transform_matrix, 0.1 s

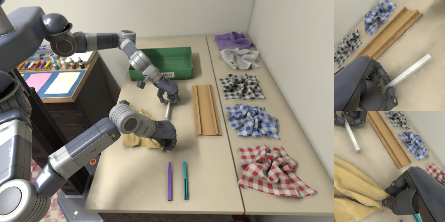R 533 -178 34, 0 0 -100, 85 53 0, 0, tips 15 40 125, 22 51 126, 5 46 125, -13 47 122, -28 49 110. L 546 61 6, 0 0 -100, -99 16 0, 0, tips 19 -36 106, 19 -55 107, 6 -45 63, -10 -43 56, -22 -42 51. Base. Camera 602 -637 641, -7 71 -70, 100 4 -7
right matrix: -0.525 0.851 -0.002 0.533 0.851 0.525 0.004 -0.178 0.005 0.000 -1.000 0.034; gripper: 0.000; thumb: 0.015 0.040 0.125; index: 0.022 0.051 0.126; middle: 0.005 0.046 0.125; ring: -0.013 0.047 0.122; little: -0.028 0.049 0.110
left matrix: -0.155 -0.988 0.000 0.546 -0.988 0.155 0.003 0.061 -0.003 0.001 -1.000 0.006; gripper: 0.000; thumb: 0.019 -0.036 0.106; index: 0.019 -0.055 0.107; middle: 0.006 -0.045 0.063; ring: -0.010 -0.043 0.056; little: -0.022 -0.042 0.051
base: 0.000 0.000 0.000

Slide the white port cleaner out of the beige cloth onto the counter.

right matrix: -0.525 0.851 -0.002 0.533 0.851 0.525 0.004 -0.179 0.005 0.000 -1.000 0.034; thumb: 0.021 0.080 0.102; index: 0.018 0.027 0.114; middle: 0.006 0.036 0.119; ring: -0.013 0.048 0.122; little: -0.028 0.050 0.110
left matrix: -0.149 -0.989 -0.001 0.547 -0.989 0.149 0.003 0.066 -0.003 0.001 -1.000 0.006; thumb: 0.021 -0.045 0.102; index: 0.021 -0.044 0.101; middle: 0.006 -0.045 0.064; ring: -0.010 -0.042 0.056
